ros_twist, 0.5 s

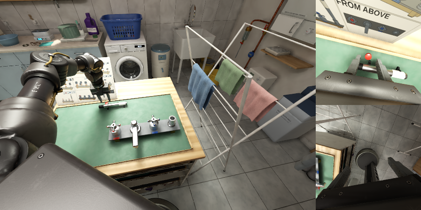R 340 -299 326, 0 0 -100, -43 -90 0, 110. L 532 627 57, 0 0 -100, 59 -81 0, 45. Base. Camera 123 34 649, 63 29 -72, 42 -91 0

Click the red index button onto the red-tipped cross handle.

right_twist: {linear: {x: 0.000, y: 0.000, z: 0.000}, angular: {x: 0.00, y: 0.00, z: 0.00}}
right_gripper: {position: 0.110}
left_twist: {linear: {x: -0.002, y: -0.002, z: -0.048}, angular: {x: 0.00, y: 0.00, z: 0.00}}
left_gripper: {position: 0.045}
cmd_vel: {linear: {x: 0.000, y: 0.000}, angular: {z: 0.000}}
